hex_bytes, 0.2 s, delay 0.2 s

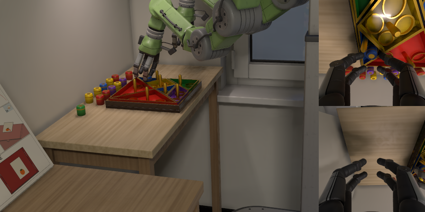R 56 487 2008, -16 98 6, -35 0 -94, 24, tips 18 -20 146, 18 20 146, -18 20 146, -18 -20 146. L -92 547 1839, -32 94 12, -34 0 -94, 33, tips 19 24 146, 18 -25 146, -18 -20 146, -18 21 146. Base. Camera 1340, -2 34 94, 100 6 0

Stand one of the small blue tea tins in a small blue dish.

800800800800800800CF08008008008008008008008008008008008007FE7FA7DF8008008009DD8008008008008587FA800800800800800800800800800
